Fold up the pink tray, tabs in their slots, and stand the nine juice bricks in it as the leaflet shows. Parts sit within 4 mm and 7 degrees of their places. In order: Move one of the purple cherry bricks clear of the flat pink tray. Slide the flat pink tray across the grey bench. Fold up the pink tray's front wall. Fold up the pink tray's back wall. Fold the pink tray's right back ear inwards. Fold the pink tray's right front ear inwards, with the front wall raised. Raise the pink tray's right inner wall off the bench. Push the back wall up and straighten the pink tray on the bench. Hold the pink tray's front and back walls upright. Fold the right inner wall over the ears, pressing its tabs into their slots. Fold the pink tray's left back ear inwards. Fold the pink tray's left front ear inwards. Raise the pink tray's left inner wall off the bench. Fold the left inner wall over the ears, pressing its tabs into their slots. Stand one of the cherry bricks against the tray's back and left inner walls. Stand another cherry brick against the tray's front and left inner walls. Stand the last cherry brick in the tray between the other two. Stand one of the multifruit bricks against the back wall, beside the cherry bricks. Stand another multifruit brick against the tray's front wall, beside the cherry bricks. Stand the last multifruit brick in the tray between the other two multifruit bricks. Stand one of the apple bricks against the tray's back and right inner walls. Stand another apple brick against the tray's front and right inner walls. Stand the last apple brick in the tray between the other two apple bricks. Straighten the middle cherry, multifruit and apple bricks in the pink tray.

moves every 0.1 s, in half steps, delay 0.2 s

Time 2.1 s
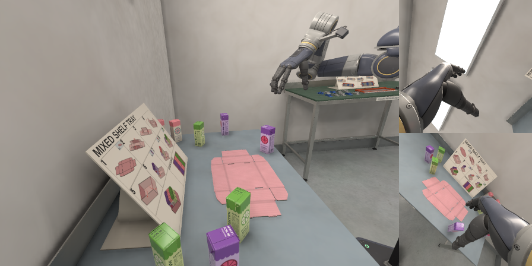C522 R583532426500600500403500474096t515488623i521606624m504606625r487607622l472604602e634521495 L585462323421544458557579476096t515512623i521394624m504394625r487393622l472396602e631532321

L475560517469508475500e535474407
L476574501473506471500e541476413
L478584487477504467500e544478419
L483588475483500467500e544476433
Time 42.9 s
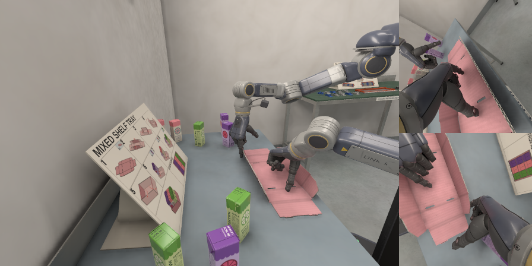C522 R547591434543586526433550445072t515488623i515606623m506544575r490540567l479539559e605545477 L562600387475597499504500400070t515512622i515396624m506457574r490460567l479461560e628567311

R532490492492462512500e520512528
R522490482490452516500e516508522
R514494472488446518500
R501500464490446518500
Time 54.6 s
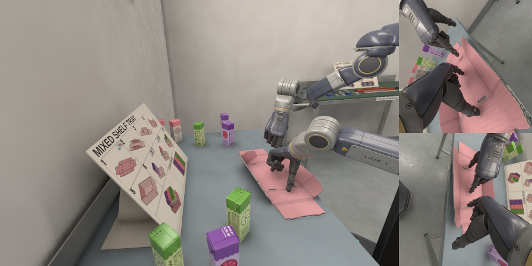C522 R574590428500595530451526417072t515488623i515606624m506544575r490540567l479539559e625561494 L562600387474597499505500400069t518512622i514399624m506457574r490460567l479461560e628567311

R522510480498500494500
R516508486
R496496504500500500500
R476482524502500504500
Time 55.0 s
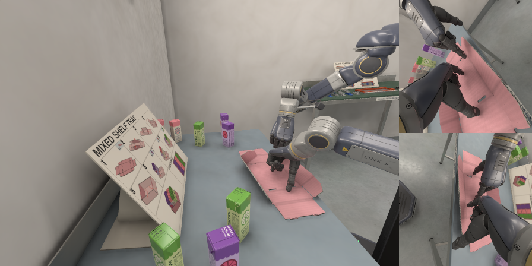C522 R579592420506596527453526416072t515488623i515606624m506544575r490540567l479539559e624562491 L562600387474597499506500400069t518512622i515398625m506457574r490460567l479461560e628567311

R471474536502500508500
R477470536502500510500
R488460526502500508500
R496454514504500504500 Lt499497501i507510503
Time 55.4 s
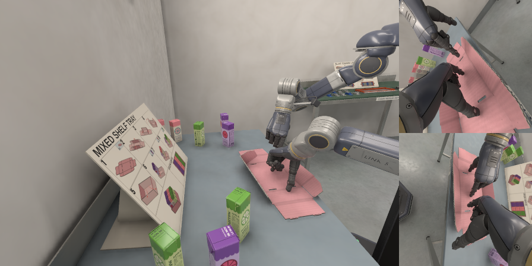C522 R575589424503596528452525416072t515488623i515606624m506544575r490540567l479539559e624561493 L562600387474597499506500400069t518512622i515398625m506457574r490460567l479461560e628567311

R500462504
R498474502
R500486502
hold
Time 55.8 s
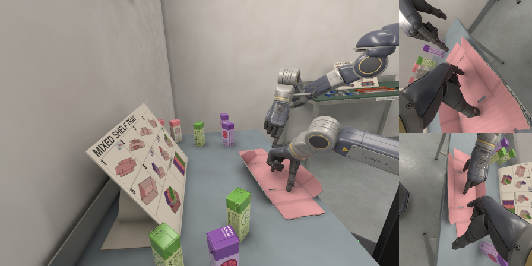C522 R573580428499596529451525417072t515488623i515606624m506544575r490540567l479539559e622556495 L562600387474597499506500400069t517512622i515399625m506457574r490460567l479461560e628567311

hold
Lt498497500
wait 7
Lt498496501
hold
hold
Lt497496501
hold
hold
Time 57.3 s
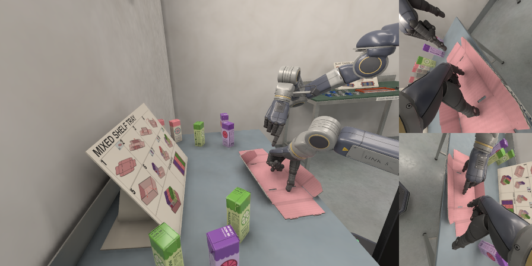C522 R573578429499596529451525417072t515488623i515606624m506544575r490540567l479539559e621556495 L562600387474597499506500400069t517511622i515399625m506457574r490460567l479461560e628567311

hold
hold
hold
hold
Lt499497500
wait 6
Li508510502
hold
hold
L506504498
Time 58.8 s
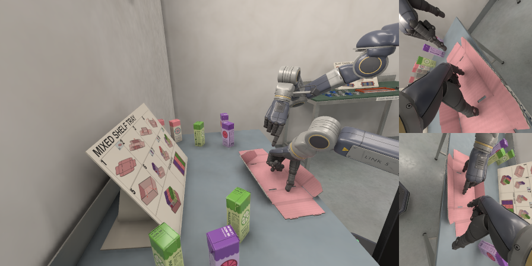C522 R573578429499596529451525417072t515488623i515606624m506544575r490540567l479539559e621556495 L562600387474597499506500400068t516511622i515399625m506457574r490460567l479461560e628567311

L502488498494504494500
R500500500500502502500 L484486494496498484500t500502501i505509503
L468490490498490476500t500504501i500506502
R504498500500500500500 L470500490498490478500i496491498
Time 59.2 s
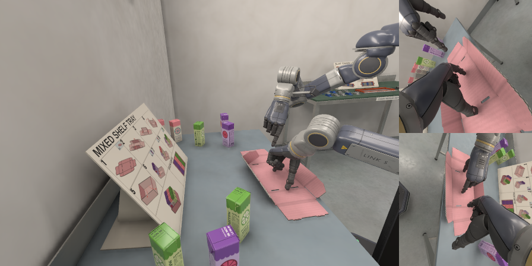C522 R573579429499596529451525417072t515488623i515606624m506544575r490540567l479539559e621556495 L562598387476597498505499400062t515508623i522404626m506457574r490460567l479461560e627566311

L480512494500492484500i494487497
L490522496500496492500i494488496
L500526498t500501500i496494498
L504524498i497497499
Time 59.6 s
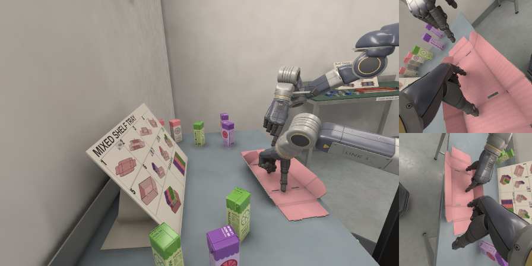C522 R573579429499596529450525417072t515488623i515606624m506544575r490540567l479539559e621556495 L556598385491600496511497401066t515512623i520403627m506457574r490460567l479461560e620561314

Li498497499
Li499498499
Lt502501500i499498499
R498502498498502502500t500508501i500496501
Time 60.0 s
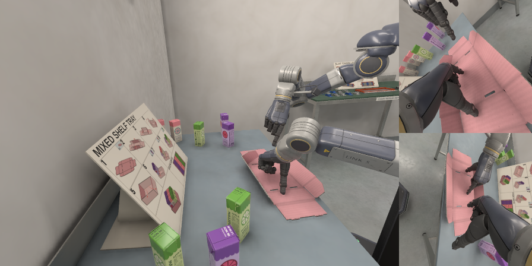C522 R573578428499596530450525417072t515488623i515606624m506544575r490540567l479539559e621556495 L556600385493600499512500401071t513512623i515394624m506457574r490460567l479461560e620562315

R496502490492514508500t500515501i500489502 Lt502500500
R494506480484528512500t500515498i500488501e518524498 Lt502500500
R492508472476538516500t500512493i500487495
R490508468472544520500t500512486i500489490
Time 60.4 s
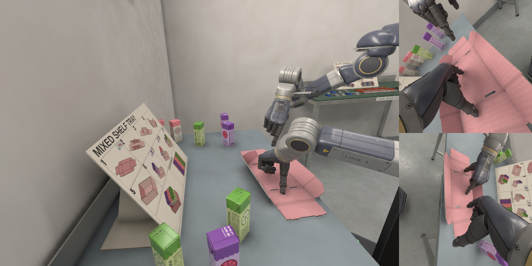C522 R573579428498596528448523418066t515493624i515603625m506544575r490540567l479539559e622557494 L556600385493600499512500401071t514512623i515395624m506457574r490460567l479461560e620562315

R492508468472546522500t501510485i501487483 Lt502500500
R493510466472546522500t500505491i500494490 Lt503500500i499496498
R493510466472544522500t500503495i500497493
R494512468474544520500t500502500i500499501m500500499r500500499 Lt503501500
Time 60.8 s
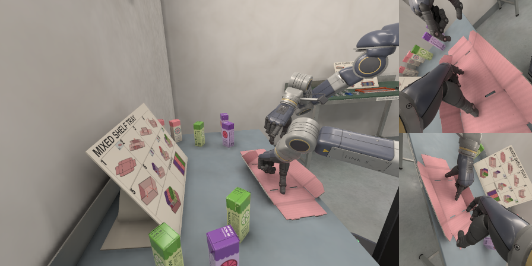C522 R571581420490599509421498439034t516513612i515582615m506544575r490540567l479539559e629567491 L556600385493600499511500401071t514512623i515395624m506457574r490460567l479461560e620562315

R504520474478538518500t501508498i501493499m500500497r500500497l500500499
R518528482484528514500t500502500i500498500m500500499r500500499l500499500e563546467
R538542495492516508500t500505499i501495497m500500498r500500498l500500499e582540479 Lt503500500
R552552505t500496500i500503499m500500502r500500501l501500501e600536486 L500520500i499495498
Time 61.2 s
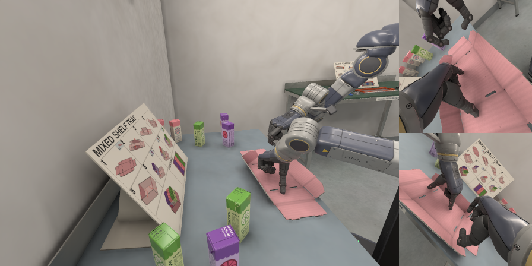C522 R570584412476597495408476469028t516518608i516577610m506544573r490540565l478539559e640580482 L556600385493600499511500401071t515512623i515396624m506457574r490460567l479461560e620562315

R550546507i500503499e586520497
R536538505500500500500e554504513 Lt504500500
R502534502r500500501e522502504
R470524498
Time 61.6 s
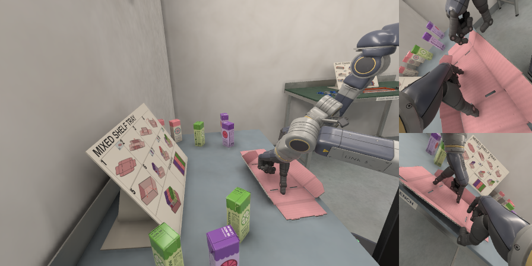C522 R579593411472596493407471477027t516518607i516576608m506543574r490540565l479539559e659587479 L556600385492600499511500401072t515512623i515394624m506457574r490460567l479461560e620562315

R460500495 Li500496498
R462480497
R466474497
R466478497 Li499496498
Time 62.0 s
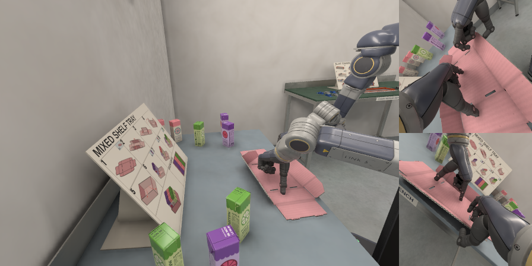C522 R576597411472596493407471477030t516516607i516578608m506544575r490540566l479539560e660588476 L556600385493600499511500401072t516512623i515394624m506457574r490460567l479461560e620562315

R464486499
R462494497
R462500497
R466506497t500501499
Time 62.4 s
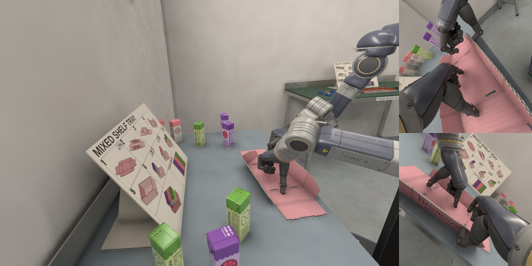C522 R569593410472596493407471477030t516516607i516578608m506544575r490540566l479539560e650586476 L556600385492600499511499401072t516513623i515395624m506457574r490460567l479461560e620562315

R470512498 L502520500496498498500t503499500
R474516496t499502499
R480512498 Lt504499500i501496498
R492506500 Lt503498500
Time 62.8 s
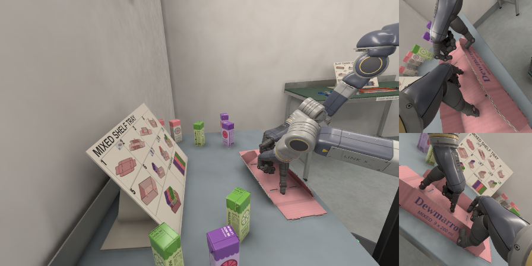C522 R561594410472596493407472477030t516516607i516578608m506544575r490540566l479539560e643583477 L556600385492600499512499401072t516513622i514395624m506457574r490460567l479461560e620562315

R512494502 Lt503498500i502496498
R530486504t500501500e518506504 Lt502497500
R542484505e526510502 Lt499497500i502496498
R546484507t501500500e532512498 L504518500t502497501i502496498
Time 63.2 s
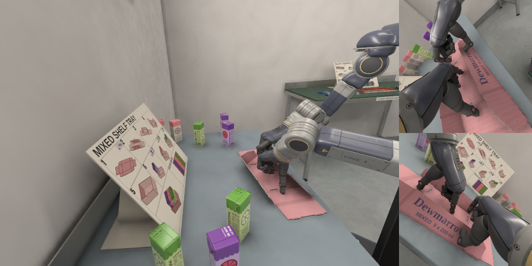C522 R559594409472596493407471477029t515517607i516578608m506544575r490540566l479539560e643583477 L555600385493600498512499401072t516512622i514394623m506457574r490460567l479461560e620562315

R540480505e522508498 Lt498496501
R530474504 Lt503497501
R520476502t500499500 Li503496498
R510482502 Lt503498501
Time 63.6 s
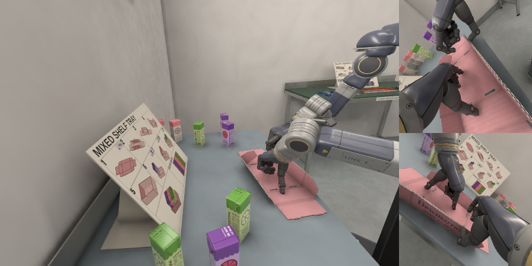C522 R568590410472596493407471477029t516517607i516578608m506544575r490540566l479539560e648585477 L555600385493600499512500401071t515511622i514393623m506457574r490460567l479461560e620562315

R504490502 Lt503498501
Lt501498501i502496498
Lt498497501
Lt503498501i502495498
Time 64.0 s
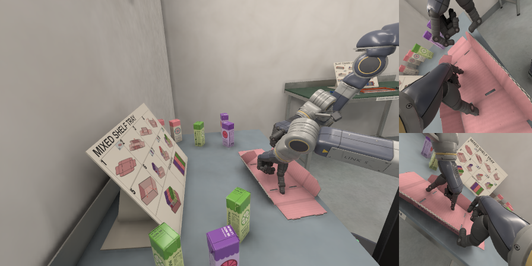C522 R571586411472596493407471477029t516517607i516578608m506544575r490540566l479539560e647585477 L555600385493600499513500401070t516511622i515393623m506457574r490460567l479461560e620562315

R502498504502498500500t499496504i499504505 L504516502t503498500
R508496516510486496500t499492511i499511516 L504500502t502498500e494490496
R516492532522474492500t499484516i499520516 L508484502496500500500t498497500
R523486546530466490500t500477512i500519509 L526482502496498512500t502499501
R529484552536460489500t500481505i501512502 L544486501496498526500t497502501i499500500
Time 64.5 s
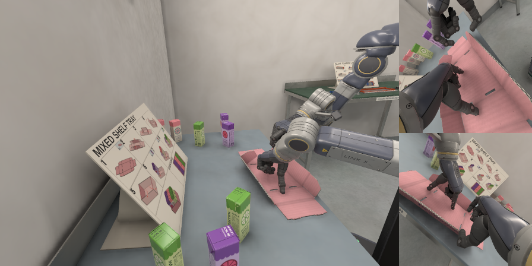C522 R572586412474596495408473472036t515513612i515583616m506544575r490540566l479539560e647584479 L555600384493600498512499401070t517509622i516392623m506457574r490460567l479461560e619561314

R533484552538458489500t501490500i501507499e467448560 L546500501496498524500t499504501i498502501
R531484552538458489500t500496499 L532514500498498516500t500503500
R529488552538458489500 L514526500500498508500t500502500
R527490550538458489500 L502528500i500501500
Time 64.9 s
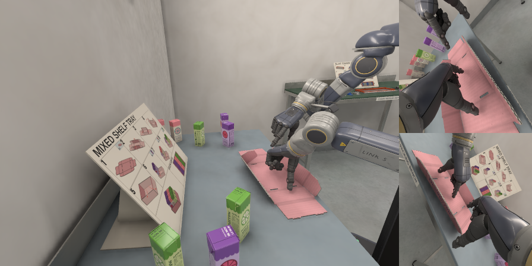C522 R577583424480597514419492442069t515490624i515604624m506544575r490540566l479539560e641575491 L562598385480598495514497401071t515511623i516393623m506457574r490460567l479461560e627565310

R523490544532464488500 L502520498
R517492534524472490500 L500520498i501502501
R512496524516482494500
R506498514512488496500 Li503503501
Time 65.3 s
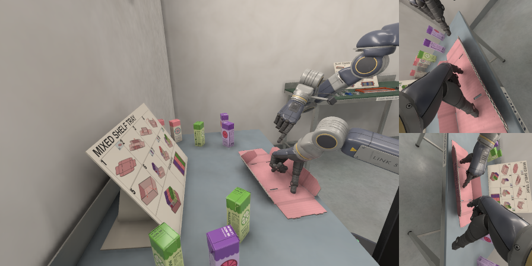C522 R583580434480592533439514422072t515488623i516606624m506544575r490540566l479539560e637564500 L564600385475597496515500401073t514513623i514393623m506457574r490460567l479461560e631569309

R504498506 Lt502499500
Li503503501
R500500500 Lt502499501
Lt503499501i503504502
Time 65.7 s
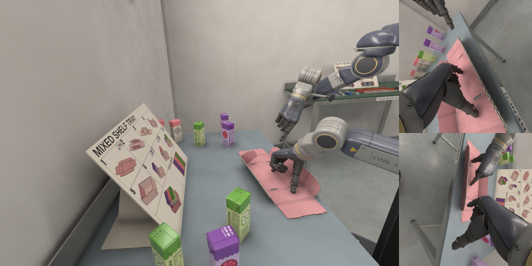C522 R585579440479589541450526417072t515488623i516606624m506544575r490540566l479539560e635561503 L564600385475597496515500401073t514513623i514393623m506457574r490460567l479461560e631569309

Lt502499501
Li503504502
Li503505502
Lt502498500i503506502
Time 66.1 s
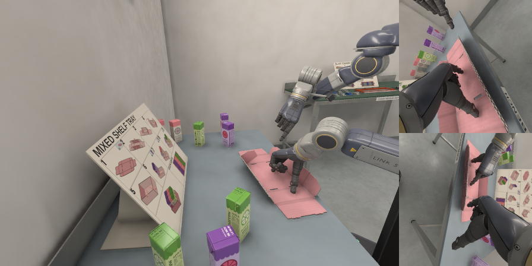C522 R585579440479589541450526417072t515488623i516606624m506544575r490540566l479539560e636561503 L564600385475597496515500401073t515513623i514393623m506457574r490460567l479461560e631569309

Li503507502
Lt502497501i503509503
Lt504497501i503510503
Lt505496502i504512504
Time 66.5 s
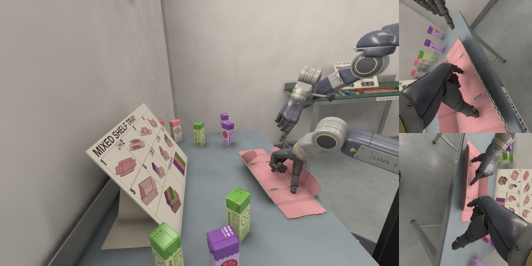C522 R585579440479589541450526417072t515488623i516606624m506544575r490540566l479539560e635561503 L563600385475597496515500401074t515514622i515393623m506457574r490460567l479461560e631569310

Lt503495502i503513504
Li503514504
Li503515504
Lt502495502
Lt502494502i503514504
hold
R500510500 Lt502493502
R500530502
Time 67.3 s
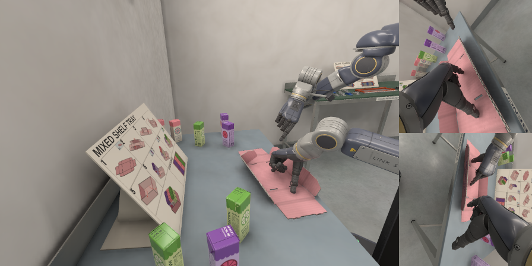C522 R585579440479589541450526417072t515488623i516606624m506544575r490540566l479539560e636561503 L563600385475597497515501401073t515514622i515395624m506457574r490460567l479461560e631569310

R500548502
R500562502e540524501
R494560502 Lt502492503
R482540502
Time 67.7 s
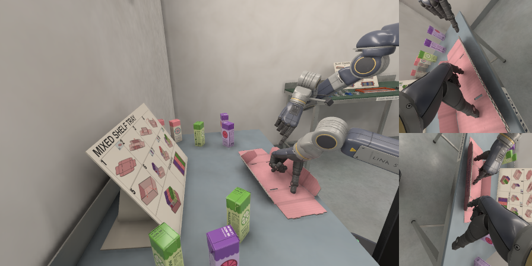C522 R585584440479589541450526417072t515488623i516606624m506544575r490540566l479539560e640564503 L563600385475597497516500401073t515514622i515394624m506457574r490460567l479461560e631569310

R470518502
R458504499500500498500
R452494493498498496500 Lt502492503
R454486487496498492500
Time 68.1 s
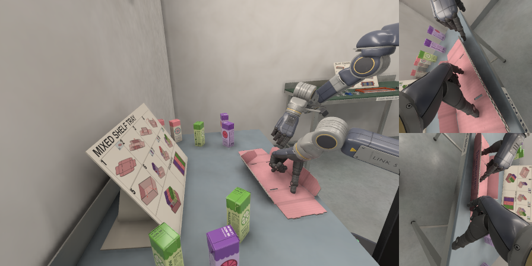C522 R583594441479589541450526417072t515488623i516606624m506544575r490540566l479539560e643567502 L563600385475597497516500401073t515513623i515394624m506457574r490460567l479461560e631569310

R458484477494498486500i499501500 Lt502491503
R463484465490496482500
R473486458486494482500
R487490456486496484500i499503499
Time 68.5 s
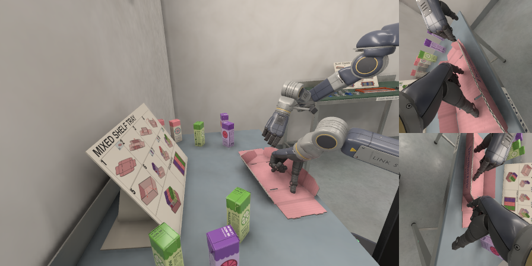C522 R572593438485591538453528416072t515488623i516605624m506544575r490540566l479539560e633563499 L563600385475597497516500401072t515513623i515394624m506457574r490460567l479461560e631569310

R501496456490498486500
R515502458492498488500i499504498
R523506464494498490500i500503499e490500488
R526508472498500492500
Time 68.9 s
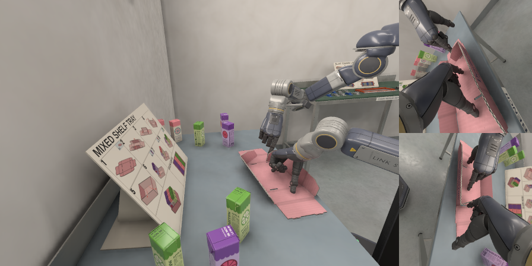C522 R569591428497596529460526412072t515488623i515605624m506544575r490540566l479539560e624560493 L563600385475597496516500401072t515513623i515394624m506457574r490460567l479461560e631569310

R522508482500500496500 Lt502491503
R516508486500500496500
R504500498i501501500
R484488514502500502500
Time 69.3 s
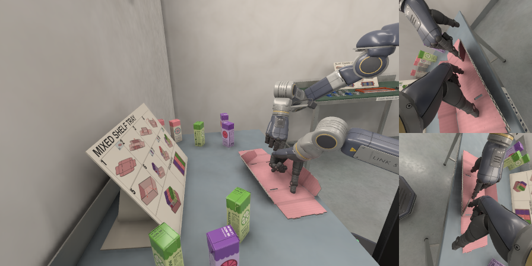C522 R574592422502596527462526411073t515488623i514607623m506544575r490540566l479539560e622561491 L563600385475597496516500401072t515513623i515394624m506457574r490460567l479461560e631569310

R470478526502500508500i502500500
R472472532500500510500
R480466528500500510500i500499501
R490456518502500506500
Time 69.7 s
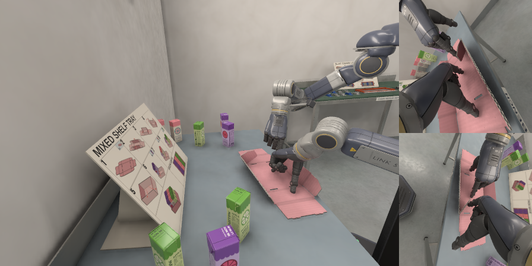C522 R571590424501596528461526412073t515488623i515607623m506544575r490540566l479539560e622559492 L563600385475597496516500401072t515513623i515394624m506457574r490460567l479461560e631569310

R496456508 Lt503490502
R500468502502500500500
R500482500
R500492500
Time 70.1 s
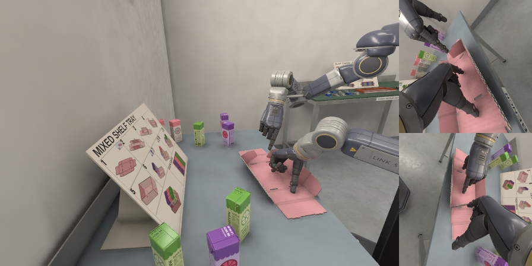C522 R568581429496596528460525412072t515488623i515605624m506544575r490540566l479539560e621556494 L563600385475597496516500401072t515513623i515394624m506457574r490460567l479461560e631569310

hold
Lt502490503
hold
hold
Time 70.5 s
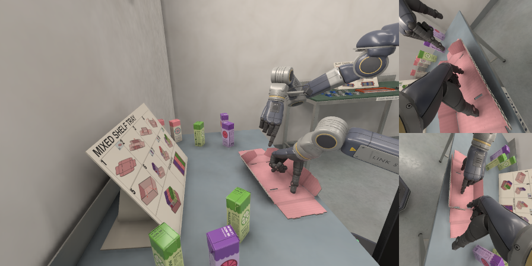C522 R568578429496596529460525412071t515488623i515604624m506544575r490540566l479539560e619554494 L563600385475597496516500401072t515512623i515394624m506457574r490460567l479461560e631568310

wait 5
Lt503490503
hold
hold
R484510516488486498500t500505501i500495501
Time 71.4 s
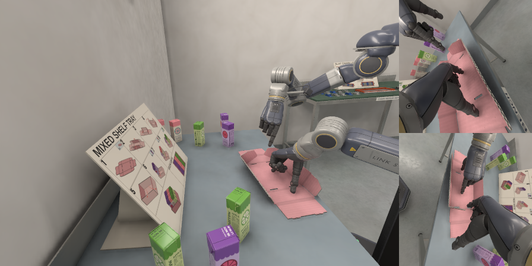C522 R568578429496596529460525412071t515488623i515604624m506544575r490540566l479539560e619554494 L563600385475597496516500401072t515512623i515394624m506457574r490460567l479461560e631569310

R466518531474470494500t500511501i500488501
R455524543466460491500t500512501i500488501
R451528547462456491500t500511499i500492499
R453536543462460493500t500511493i500491489
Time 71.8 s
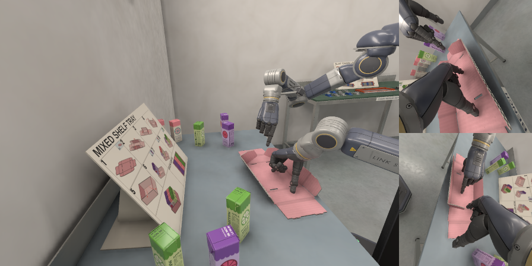C522 R565581432496598519470517406063t515493624i515597626m506544575r490540566l479539560e622556495 L563600385475597496516500401071t515512623i515394624m506457574r490460567l479461560e631568310

R461542535468466494500t500513485i500490484
R478548522482478496500t501511484i501491484
R492546506494492500500t500504491i500498492 Lt503491502
R498536500t500502497i500499500e504506498
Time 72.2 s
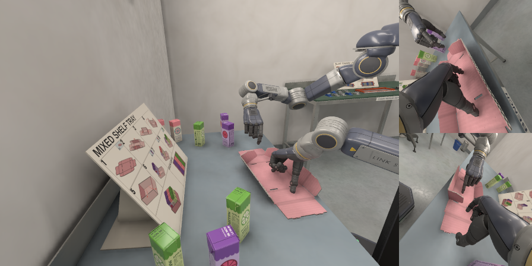C522 R555588440501600491500491400038t516510618i515582616m506544575r490540566l479539560e621558493 L563600385475597496516500401071t515512623i515394624m506457574r490460567l479461560e631569309

R500524500t500508498i501494500m500500498r500500498l500500498
Rt500502500i501497499m500500499r500500499l500500499
Rt500506499i501493497m500500497r500501498l500500498
Rt500497499i499503499m500500501r500500501l500500501
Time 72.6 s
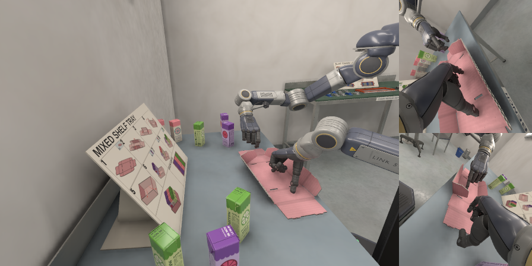C522 R554596441501599488504488401031t516515608i516579610m506544575r490540566l479539560e621559492 L563600385475597496516500401071t515512623i515394624m506457574r490460567l479461560e631568309

Lt502492502
hold
hold
R500500498 Lt502493502
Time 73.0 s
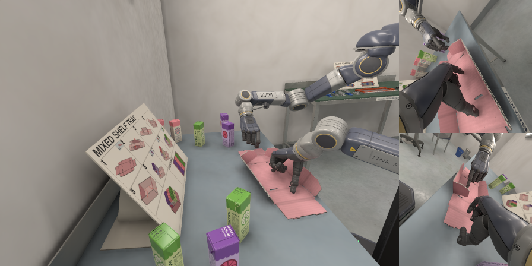C522 R554597441501599488503488401027t516518607i516576608m506544574r490540565l479539559e621559492 L563600385475597496516500401072t515512623i515394624m506457574r490460567l479461560e631568310

hold
Lt502493501
hold
Lt502493501
Lt502494501
Lt502495501
Lt502496500
hold
Lt502496500
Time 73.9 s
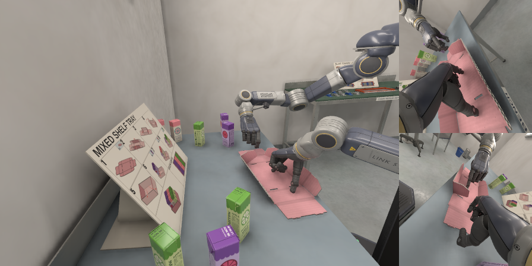C522 R554597441501599488503488401029t516517607i516577608m506544574r490540566l479539559e621559491 L563600385475597496516500401071t515512622i515395624m506457574r490460567l479461560e631568310

Lt503496501
hold
Lt503496501i502514503
R500502498
R500518498500498500500
R500534496500498502500
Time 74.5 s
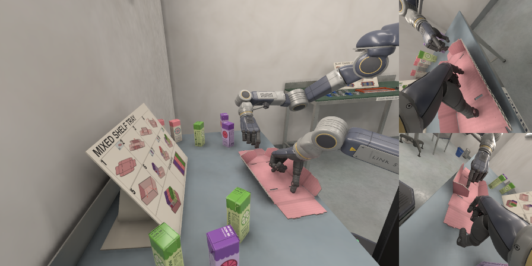C522 R554597441501599488503488401029t516517607i516577608m506544574r490540566l479539559e621559491 L563600385475597496516500401072t515513622i515395624m506457574r490460567l479461560e631568310

R500534496
R502526496
R502512492
R502502488
